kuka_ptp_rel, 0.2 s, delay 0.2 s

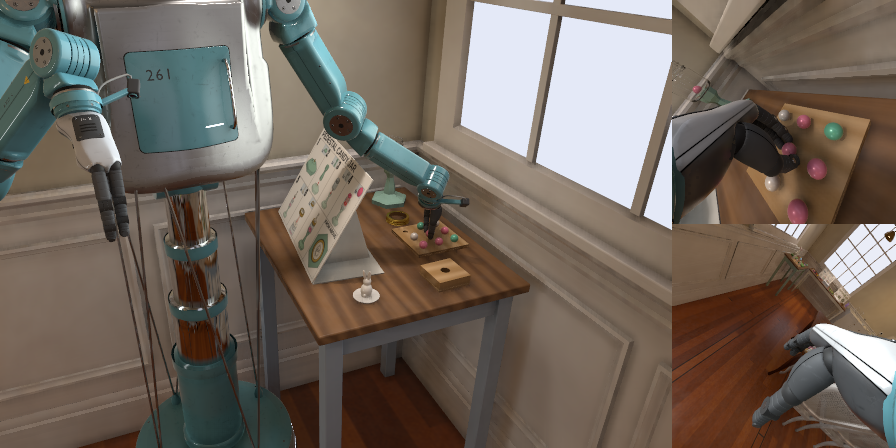R joints 32 26 -26 128 22 -109 38, 433 -189 1212, 0 0 -100, 100 0 0, 96, tips 15 -12 123, 21 106 124, 4 106 125. L joints 3 25 45 37 -24 -65 109, 88 652 817, 0 0 -100, 84 -55 0, 20, tips 15 -29 124, 21 -64 125, 4 -64 125. Torso joints 541. Base. Camera 1203 -237 1559, -79 41 -46, 46 89 1

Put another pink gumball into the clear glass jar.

L: GRIP(2.8)
L: SET_thumb({thumb_x 0.0, thumb_y -0.4, thumb_z 0.1})
L: SET_index({index_x -0.9, index_y 0.7, index_z 0.1})
L: SET_middle({middle_x 0.0, middle_y 0.1, middle_z -0.9})
